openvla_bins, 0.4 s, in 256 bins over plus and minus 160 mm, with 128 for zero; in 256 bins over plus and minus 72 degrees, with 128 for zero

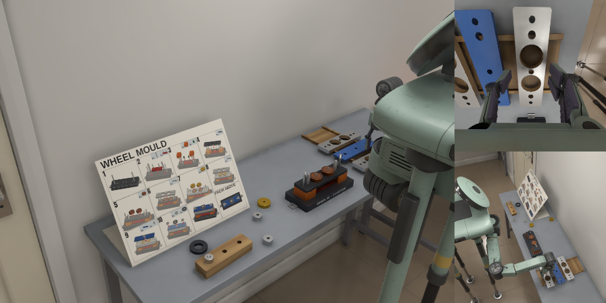R 556 -7 1615, -1 86 51, 60 41 -69, 70. Base. Camera 865, 0 -86 -50

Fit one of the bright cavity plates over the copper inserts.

128 140 132 128 128 128 147 128 128 128
